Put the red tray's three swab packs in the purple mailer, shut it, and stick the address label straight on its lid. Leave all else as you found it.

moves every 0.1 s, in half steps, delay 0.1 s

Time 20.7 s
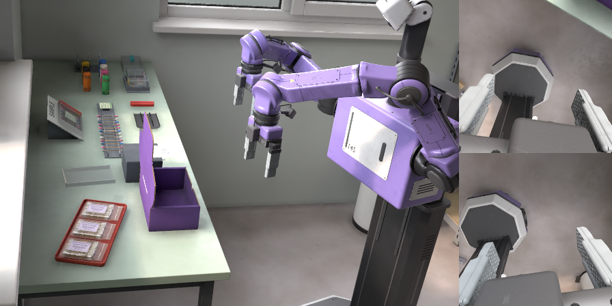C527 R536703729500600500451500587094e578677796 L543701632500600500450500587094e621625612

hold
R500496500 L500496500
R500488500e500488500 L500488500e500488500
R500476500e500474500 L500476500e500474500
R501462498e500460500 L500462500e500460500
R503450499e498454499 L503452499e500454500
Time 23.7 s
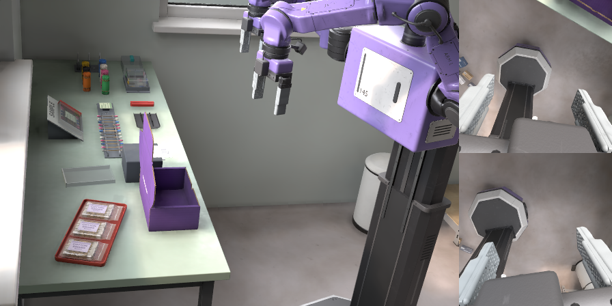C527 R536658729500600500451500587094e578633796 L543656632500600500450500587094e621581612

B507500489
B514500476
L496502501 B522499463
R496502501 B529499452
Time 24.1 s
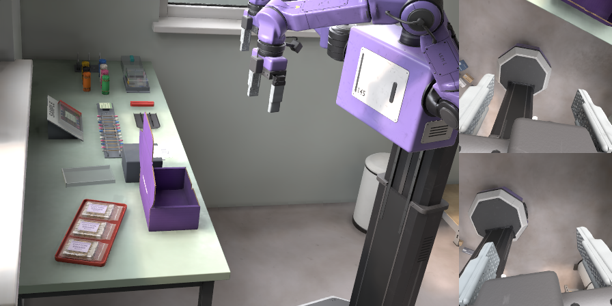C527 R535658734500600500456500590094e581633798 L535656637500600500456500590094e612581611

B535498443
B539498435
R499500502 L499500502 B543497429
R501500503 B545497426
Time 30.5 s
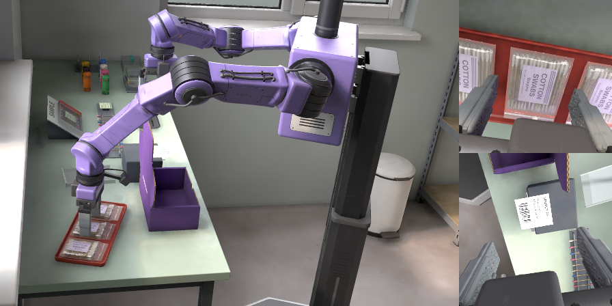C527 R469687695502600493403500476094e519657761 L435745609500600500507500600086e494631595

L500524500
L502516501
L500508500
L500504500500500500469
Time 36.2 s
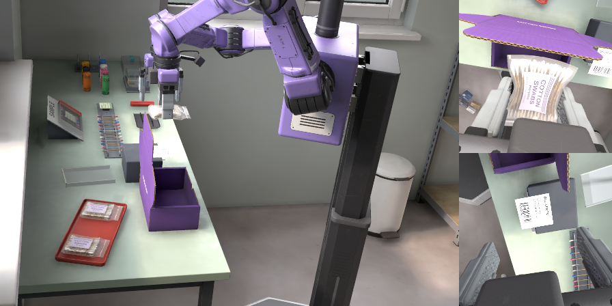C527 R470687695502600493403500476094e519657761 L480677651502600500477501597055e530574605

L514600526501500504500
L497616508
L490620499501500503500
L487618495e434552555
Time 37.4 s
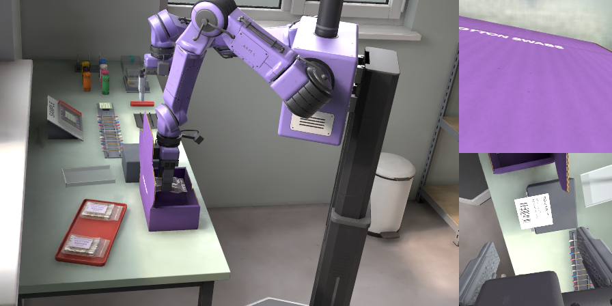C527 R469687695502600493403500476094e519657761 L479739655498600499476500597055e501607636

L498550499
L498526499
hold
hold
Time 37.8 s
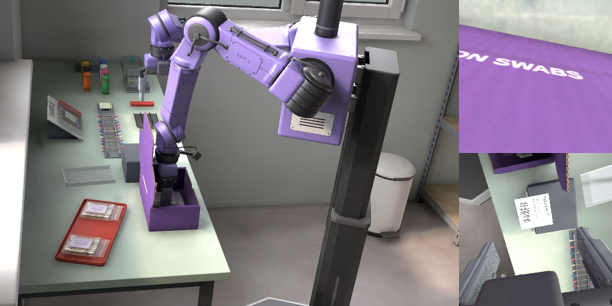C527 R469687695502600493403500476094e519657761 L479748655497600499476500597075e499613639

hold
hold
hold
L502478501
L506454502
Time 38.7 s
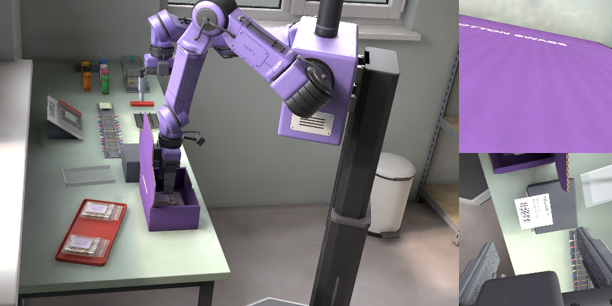C527 R469687695502600493403500476094e519657761 L481729655496600499476500597075e506597633

L515376488e556414420
L515376486501500496500e561424413
L515376482e567432413
L513376481
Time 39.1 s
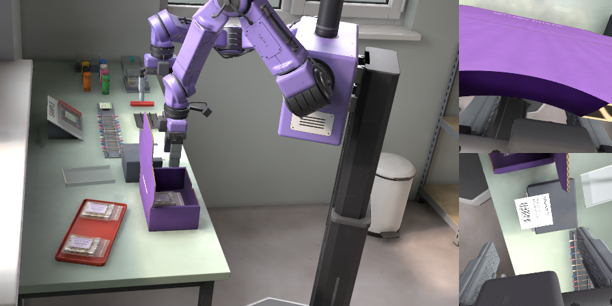C527 R469687695502600493403500476094e519657761 L484706652497600500476500597075e518581618

L511376481499502496500
L508378477
L491392459499504496500
L470412434499508496500e545496416
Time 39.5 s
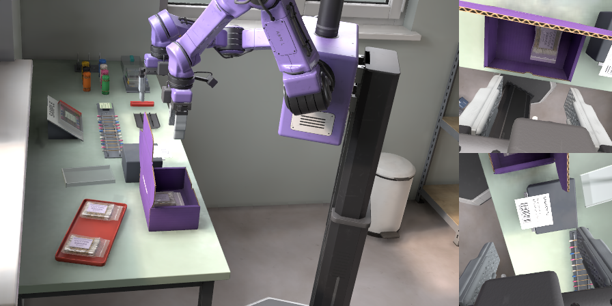C527 R470687695502600493403500476094e519657761 L485684647499600500477500597075e532573604

L448446414501512498500e516514419
L434474400501516498503e496526427
L427494395498516499500e482532436
L423502394498516499500
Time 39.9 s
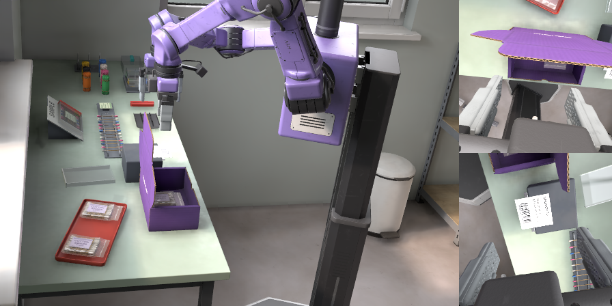C527 R469687695502600493403500476094e519657761 L474676630500600501487499599078e533577590

L424502397498516499500
L425502395498516499500
L425506395497516501500
L423514394497516501500e470548460
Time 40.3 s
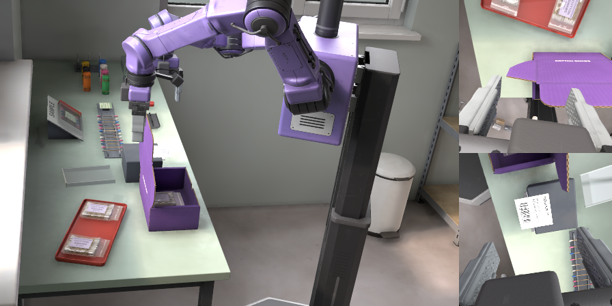C527 R469687695501600493403500476094e519657761 L460676611500600501497499600078e529584581

L425530401498516499500
L427548408500514500500
L434574423499510502500
L443594439499508502500
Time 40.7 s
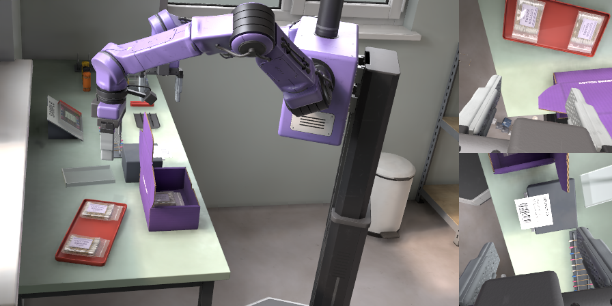C527 R469687695501600493403500476094e519657761 L446684595500600501506499600078e520595576

L457612459e443568499
L466620475e446568504
L473626486e447570511
L475626491e448574515
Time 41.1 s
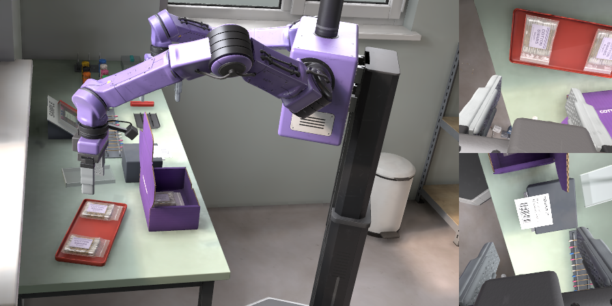C527 R469687695501600493403500476094e519657761 L439706589501600501508499600078e510607577

L477626492e450578521
L479622493e456578523
L483602494e465570520
L487576495e476556515
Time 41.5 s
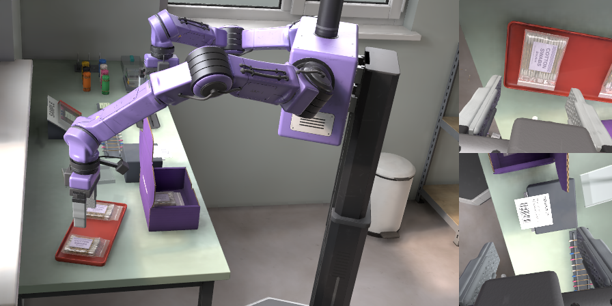C527 R469687695502600493403500476094e519657761 L435727588501600501508499600078e501621581

L492542497e487534508
hold
L500504500
L500500500
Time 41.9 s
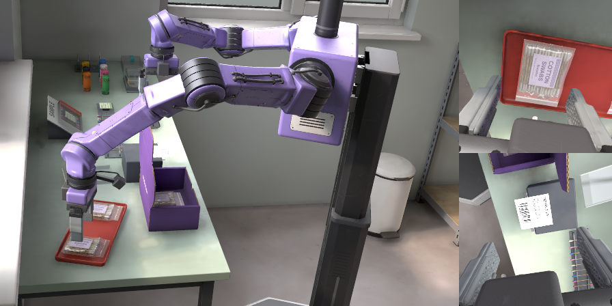C527 R469687695502600493403500476094e519657761 L434733588500600500508500600078e500626582

hold
L500502500500500500503
L499512504
L499528508
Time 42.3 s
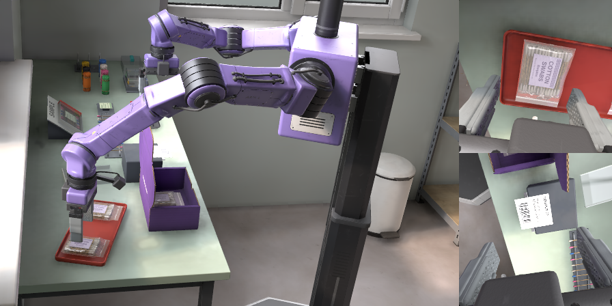C527 R469687695502600493403500476094e519657761 L434734588500600500508500600081e500626582

L498546512
L499560515
L499556510
L500546506500500500503
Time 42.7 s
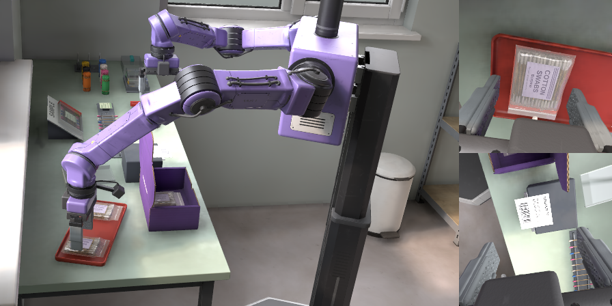C527 R469687695502600493403500476094e519657761 L434743590500600500508500600081e497633585

L499532502
L500524500
L500514500499500502500
hold
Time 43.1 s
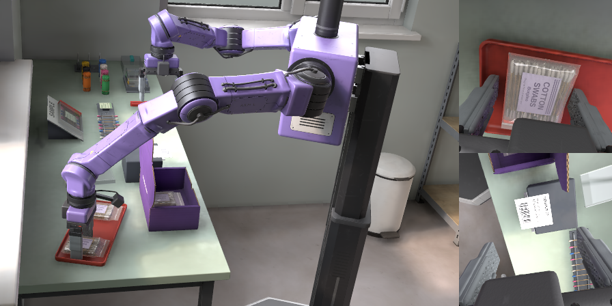C527 R469687695502600493403500476094e519657761 L434748590500600500508500600084e496637587

hold
L500500500500500500471
hold
hold
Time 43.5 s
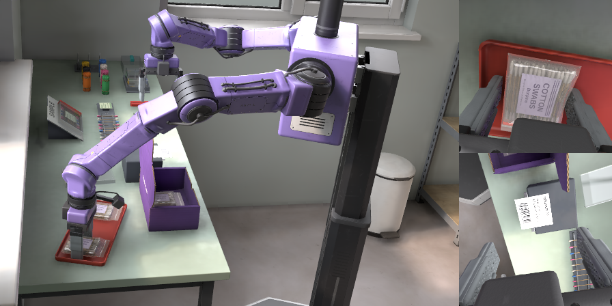C527 R469687695502600493403500476094e519657761 L434748590500600500508500600056e496637587

L502500501500500500497
hold
hold
L500498500
L500486500
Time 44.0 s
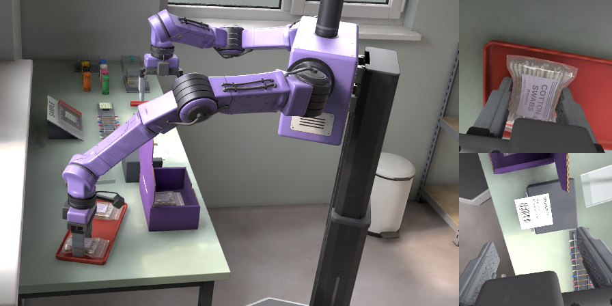C527 R469687695502600493403500476094e519657761 L434748591500600500508500600053e496637587

L500470500
L506448502501496498503
L511428506501492496500
L518408510499488496500e520428480
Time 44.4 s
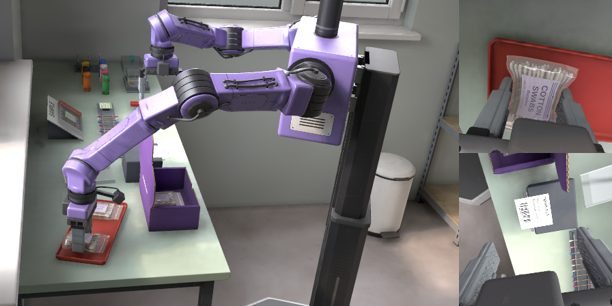C527 R469687695502600493403500476094e519657761 L434742591500600500507500600056e497630585

L522392510500486494497
L524384511500486494500
L522382510500486494500
L523384512501484492500
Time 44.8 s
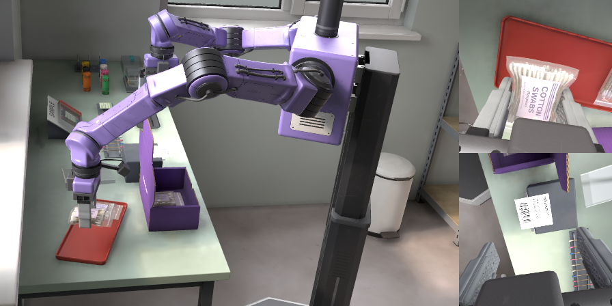C527 R469687695502600493403500476094e519657761 L438722593503600501498500600054e503614581

L521382512501484492500
L523382512501484492500e541438493
L523382512500484494500e543442494
L528384516500484494500
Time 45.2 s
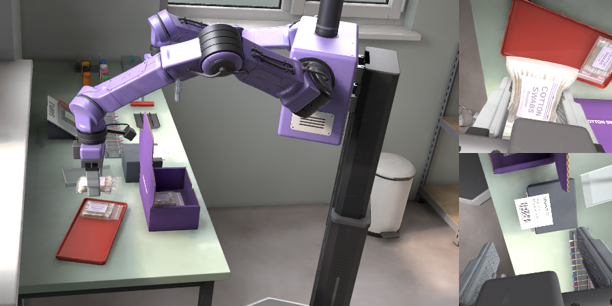C527 R469687695502600493403500476094e519657761 L442700595507600502488499599054e511602580

L534388525501486492500
L545402539501488492500
L558418557500490494500
L568444571499492496500e547450512
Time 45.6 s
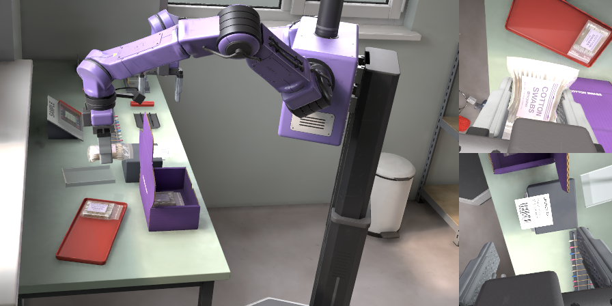C527 R469687695502600493403500476094e519657761 L449681600510599503479499598054e519591582

L573466577e540458512
L561486568
L545494552
L523500530
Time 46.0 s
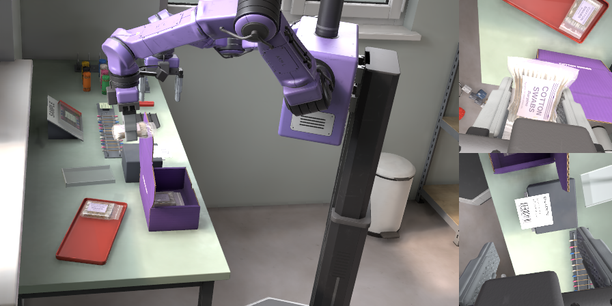C527 R470687695502600493403500476094e519657761 L461675613511599502477500597054e526584584

hold
L501500503
hold
hold
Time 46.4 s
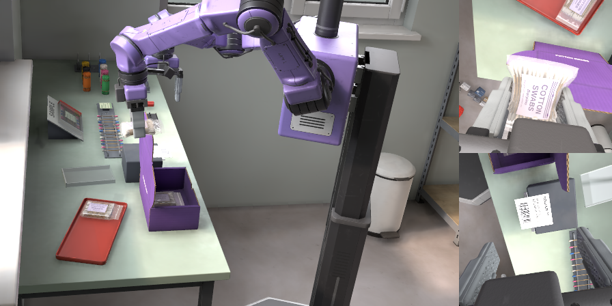C527 R469687695502600493403500476094e519657761 L463675616512599503477500597054e526583584

L513500517499500502500
L526500535499500504500
L546500561498500506500
L559498580499500508500e527472526
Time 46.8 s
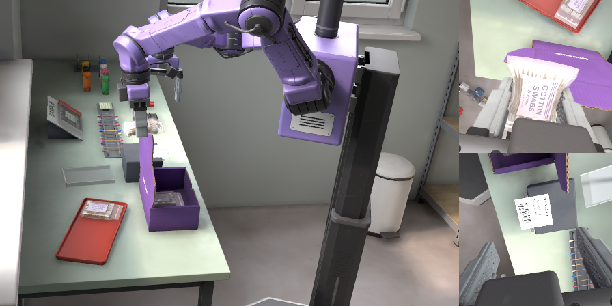C527 R469687695502600494403500476094e519657761 L466675619510599502477500597054e528581587

L568498594499500510500e530468534
L571502598499500510500e528468542
L571516593499500510500e522470550
L564534582499500510500e510478556
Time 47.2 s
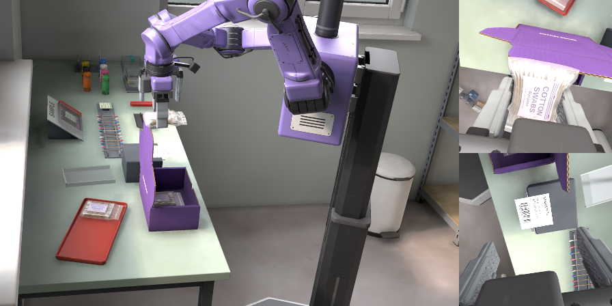C527 R470687695502600493403500476094e519657761 L479675637504600501477500597054e534575595

L545568552e485494554
L523596519501500504500e459510549
L505616491501500503500e440524542
L495620477501500503500e430534541
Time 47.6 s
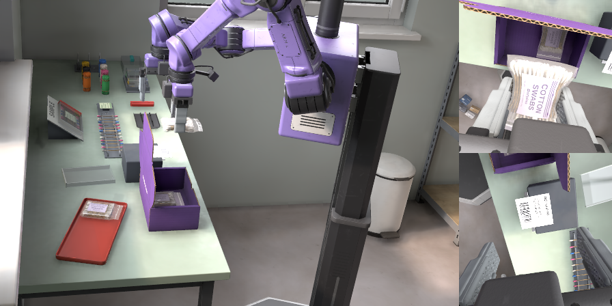C527 R470687696502600493403500476094e519657761 L486689645499600499477500597054e528575605

L492622474e426542546
L492620474499500504500e426550552
L492620474e427558557
L492620474
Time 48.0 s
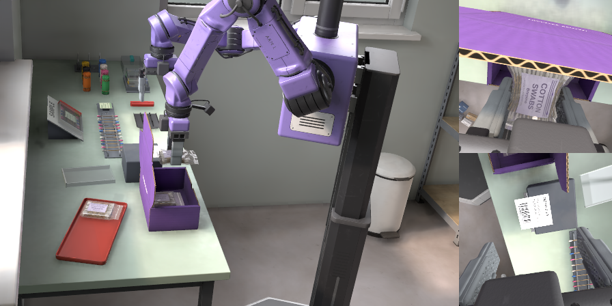C527 R469687695502600494403500476094e519657761 L485711641498600499477500597054e514584614

L491620478501500503500
L491620482
L493614489
L496602494499500502522
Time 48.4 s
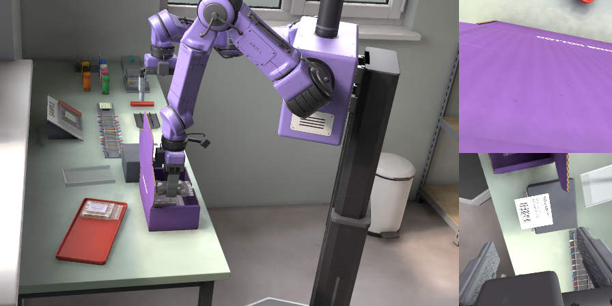C527 R469687695502600494403500476094e519657761 L484734637498600499476500597054e502600625

L497578497
L499554497
L498528499
hold
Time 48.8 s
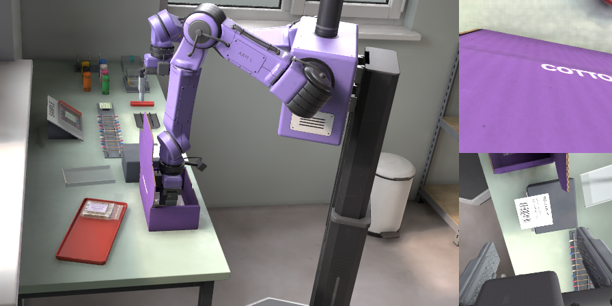C527 R469687695502600493403500476094e519657761 L483747637497600499476500597075e498610631

hold
hold
hold
hold
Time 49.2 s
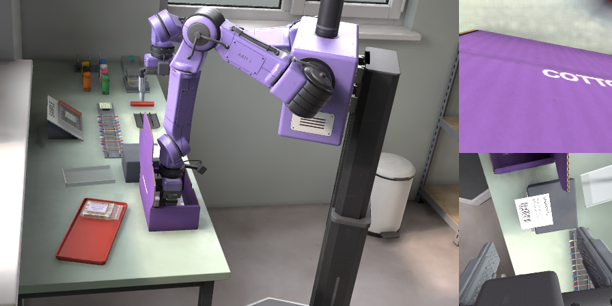C527 R469687695502600493403500476094e519657761 L483748637497600500476500597076e498610631

hold
hold
hold
hold
L504480501
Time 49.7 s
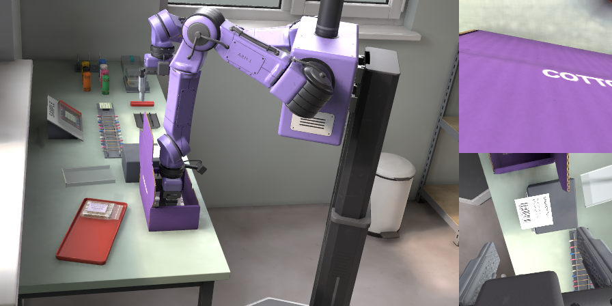C527 R469687695502600493403500476094e519657761 L483748637497600499476500597076e498610631

L506454500
L510420501
L514396503
L515380505e558402433
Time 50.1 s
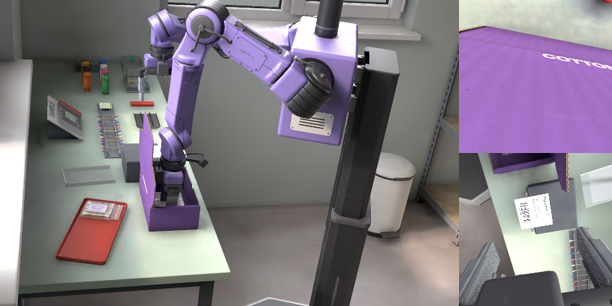C527 R469687695502600493403500476094e519657761 L484738637496600499476500597076e503598627

L513374505501500498500e567406418
L509374503e574416410
L509374503501500496500
L509374505
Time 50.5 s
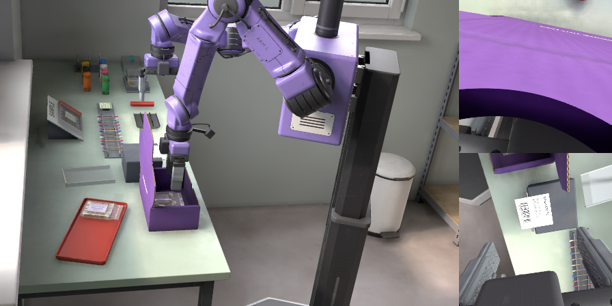C527 R469687695502600493403500476094e519657761 L486715637497600500476500597076e517582612

L508372507499502496500
L504372506499502496500
L495376502499502496500e574476435
L465394496499506496500
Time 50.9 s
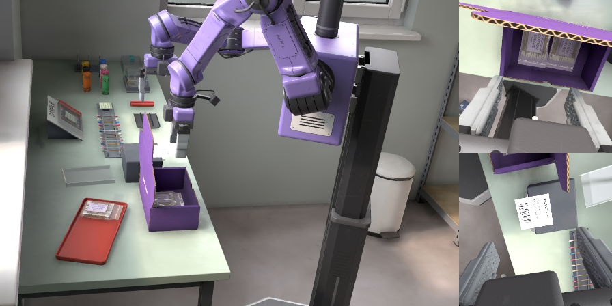C527 R470687695502600493403500476094e519657761 L488691638498600500477500597076e533574599

L429416492499512496500
L398450487499518496500
L380480485501520496503
L374498483501520496500e420548499
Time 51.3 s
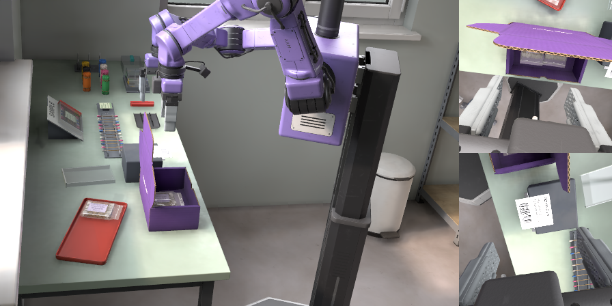C527 R470687695501600493403500476094e519657761 L474677637501600500485500599076e529577595

L373506480501520498500e416556504
L378522480499518497500e415562512
L386542481500518500500
L402570484500516500500
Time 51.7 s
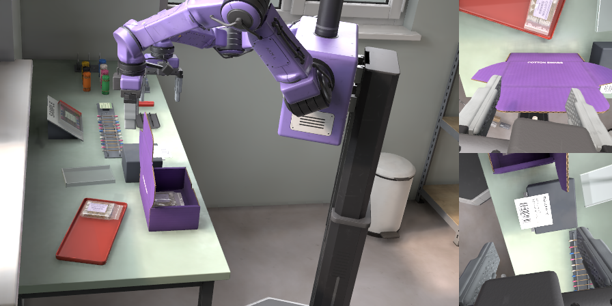C527 R469687695501600493403500476094e519657761 L451679633504600500497500600079e513589596

L421594489500512500500
L450612493
L472622496499504502500
L488626498e460568511
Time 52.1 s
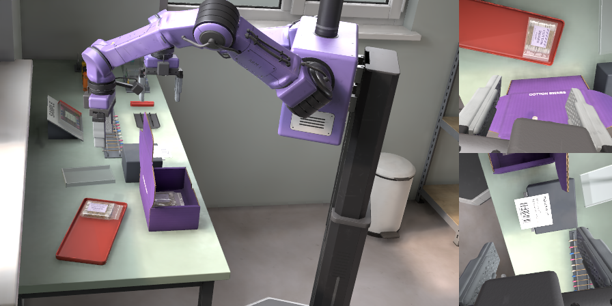C527 R469687695502600493403500476094e519657761 L438696631505600500504500600079e501602601

L496628499
L498628499
L498624499
L500604500
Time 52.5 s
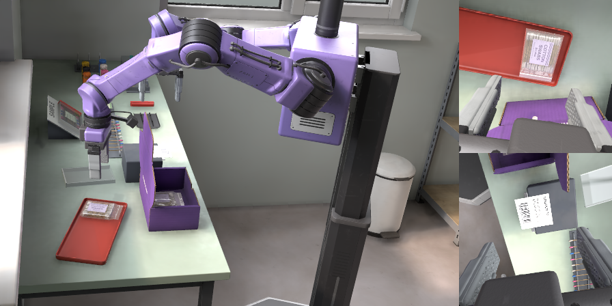C527 R469687695501600493403500476094e519657761 L437720631505600500505500600079e495616604

L500578500
L500544500
hold
hold
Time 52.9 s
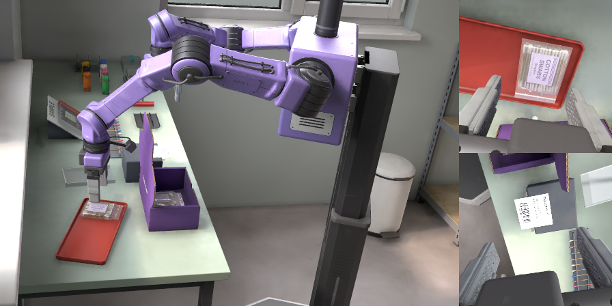C527 R469687695502600493403500476094e519657761 L437733631504600500505500600079e493623606

hold
L499522502
L499544502
L501564503
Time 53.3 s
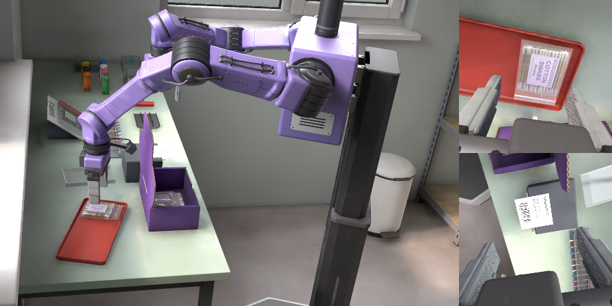C527 R470687695502600493403500476094e519657761 L437735631504600500505500600079e492625607

L499566502
L499556502
L499540502e499534502
L502522501
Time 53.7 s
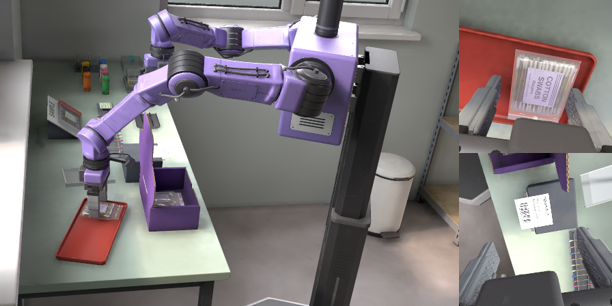C527 R469687695502600493403500476094e519657761 L437746632504600500505500600079e491634609

hold
hold
L501502498500500500477
hold
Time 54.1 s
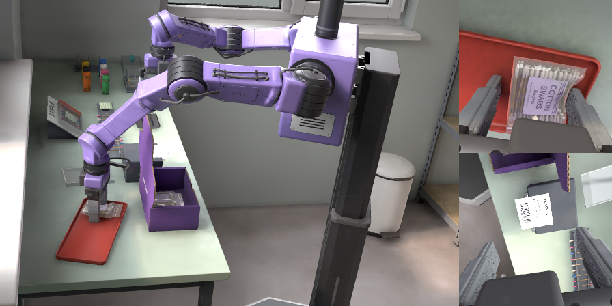C527 R470687695502600493403500476094e519657761 L437748632504600500505500600079e491635608

hold
L500502500500502500497
hold
hold
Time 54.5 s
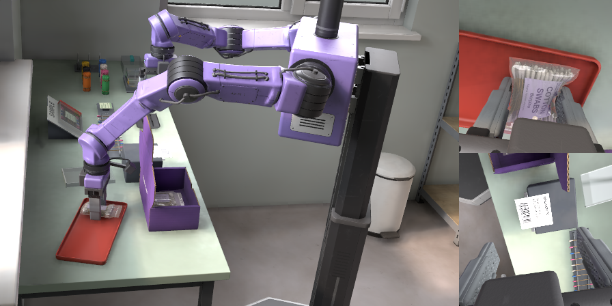C527 R470687695502600493403500476094e519657761 L437748632504600501505499600053e491635608

L501498498
L501488498
L500470500498498499500
L500444500498496499503
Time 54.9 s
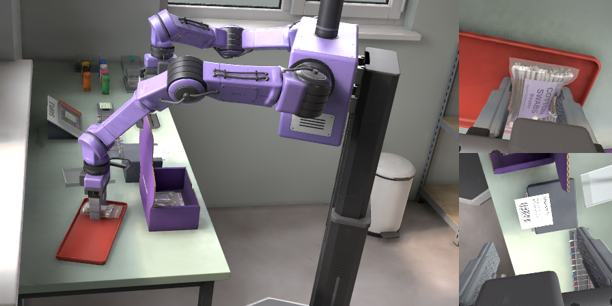C527 R469687695502600493403500476094e519657761 L437747631504600500505499600053e491633608

L504420501499492497500
L504400501501488498500
L504386501501486496497
L504378501500486494500e524424479
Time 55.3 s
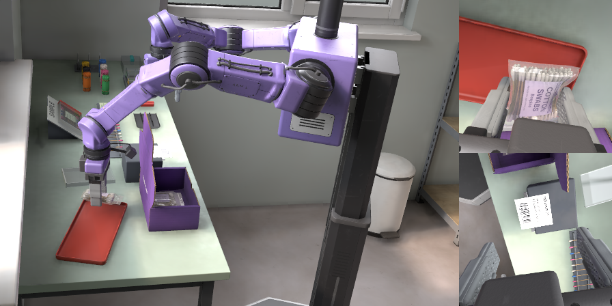C527 R469687695502600493403500476094e519657761 L437732632504600500500500600055e493620606

L504376501500486494500e526430480
L504376501500486494500e528434482
L504376501500484494500e530438487
L505374504500484494500
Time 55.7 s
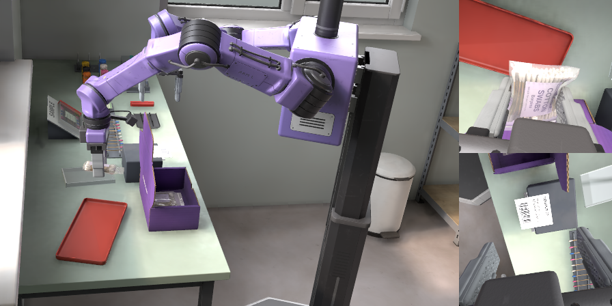C527 R469687695502600493403500476094e519657761 L438709632507600501490500600053e499607602

L509376505500486494500
L523380508500486494500
L540390514499488496500
L567412522501490496500e555436483
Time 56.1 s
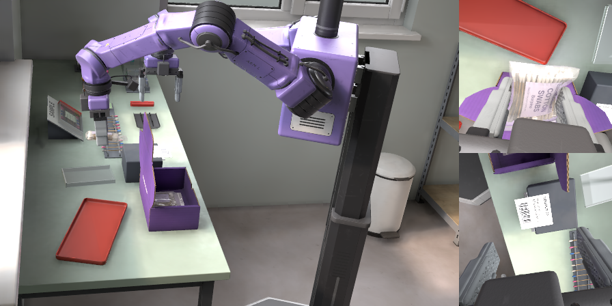C527 R469687695502600493403500476094e519657761 L440686633510599502481500598053e506595601

L585436528501492496500e558440480
L584464526e550454484
L567484522e537468492
L538496511e518484496
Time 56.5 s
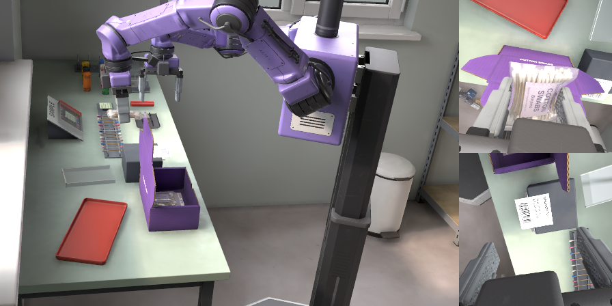C527 R470687695502600493403500476094e519657761 L454675637511599503476500597053e516586598

L515500505e507494498
hold
hold
hold
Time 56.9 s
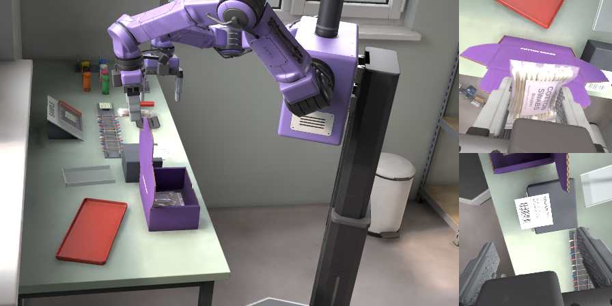C527 R469687695502600493403500476094e519657761 L458675638512599503476500597053e517585598

hold
L519500507499500502500
L540500514498500506500
L570500523497500508500
